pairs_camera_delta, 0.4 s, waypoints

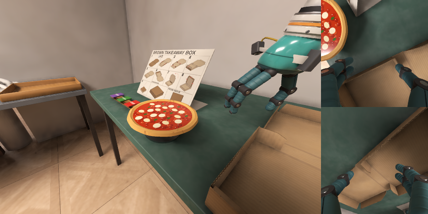R 405 94 98, 3 77 63, -100 2 3, 95, tips 0 -57 145, 12 56 147, -12 56 147. L 230 -4 278, -9 79 61, 99 1 14, 96, tips 0 57 146, 12 -56 147, -12 -56 146. Base. Head 46 26. Camera 252, 0 -90 -44

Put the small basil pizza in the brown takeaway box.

R: position x=-40 y=-4 z=-1 rotation rx=-4.3 ry=-19.8 rz=-10.3 grip=+1 thumb thumb_x=+0 thumb_y=-1 thumb_z=+0 index index_x=+0 index_y=+0 index_z=+0 middle middle_x=+0 middle_y=+0 middle_z=+0 | L: position x=-43 y=+6 z=-8 rotation rx=-8.5 ry=-17.8 rz=-16.5 grip=+1 thumb thumb_x=+0 thumb_y=+0 thumb_z=+0 index index_x=+0 index_y=+0 index_z=+0 middle middle_x=+0 middle_y=+0 middle_z=+0
